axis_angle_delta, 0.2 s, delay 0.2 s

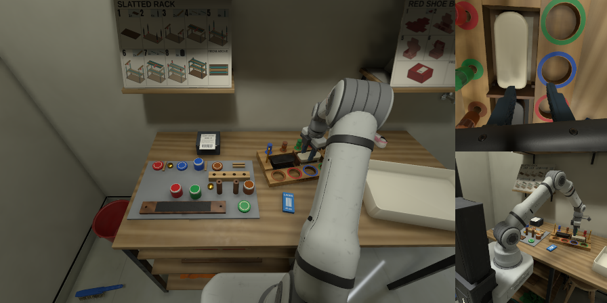R 645 -213 98, 1 -1 -100, -95 -33 -1, 40. Base. Head 0 44. Camera 5 150 733, 72 0 -69, 0 -100 0

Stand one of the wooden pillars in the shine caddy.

position: -4.6 9.3 0.9; rotation: 0.00 0.02 1.00 21.0; gripper: 4.0
